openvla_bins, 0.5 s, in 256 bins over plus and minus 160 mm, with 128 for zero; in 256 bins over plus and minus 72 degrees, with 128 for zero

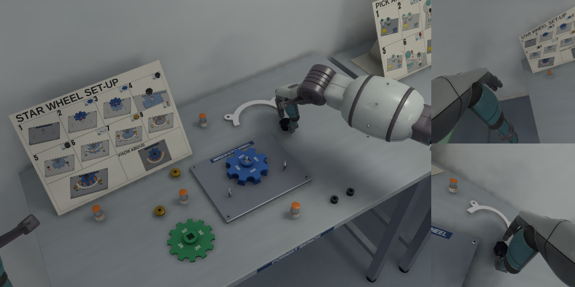R 225 -73 1312, 6 68 73, -32 -68 66, 32, tips 21 22 153, 21 94 154, 9 54 92. L -369 224 688, 5 69 72, 75 45 -48, 119, tips 22 14 152, 30 -130 154, 6 -130 154. Camera 946, -6 -69 -72

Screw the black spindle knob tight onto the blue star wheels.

128 130 130 128 128 128 46 128 132 128 128 124 129 128 128 128 128 128 128 128 128 128 255 128 128 128 128 128 128 128 128 128
